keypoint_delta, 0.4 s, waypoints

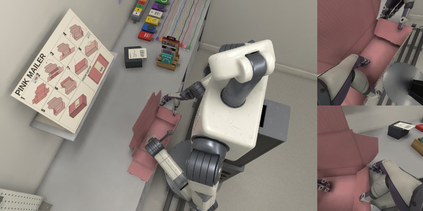R 71 1295 575, -36 76 -55, -68 19 70, 88, tips 16 -4 125, 22 98 126, 4 100 125, -12 100 121, -28 99 105. L 25 1323 366, 39 91 -11, 55 -33 -77, 95, tips 16 7 124, 21 -102 125, 4 -103 125, -13 -105 121, -27 -101 104. Base. Camera 2122, 1 91 42, 100 -1 0

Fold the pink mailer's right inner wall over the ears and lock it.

R500499491493512519516504500t500514501i498497500m500499500r500496500l500497502 L499508499500497500506499492t499497501i500500500m500500500r496501501l500499499 B500501500
